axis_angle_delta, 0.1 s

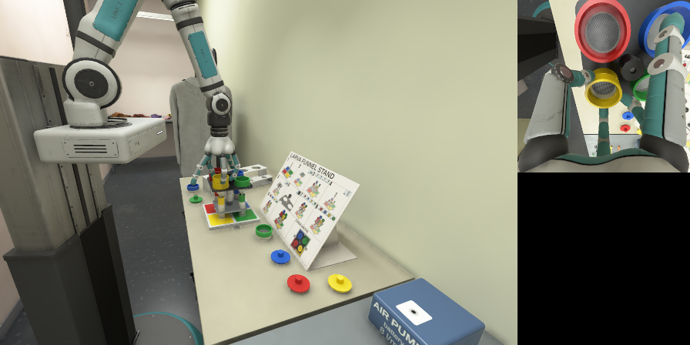R 365 130 178, 0 0 -100, 79 -62 0, 55, tips 0 -35 146, 104 -34 137, 21 29 147, -21 29 147, -98 -31 141. Base. Camera 442 -684 473, 7 94 -32, 100 -7 2

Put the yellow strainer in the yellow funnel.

position: -0.1 0.0 0.0; rotation: 0.96 0.24 0.12 0.1; gripper: 4.0; thumb: 0.0 0.0 0.0; index: 0.1 0.0 -0.1; middle: 0.0 -0.2 0.0; ring: 0.1 -0.1 0.0; little: -0.1 -0.1 -0.1
base: 0.0 0.0 0.0
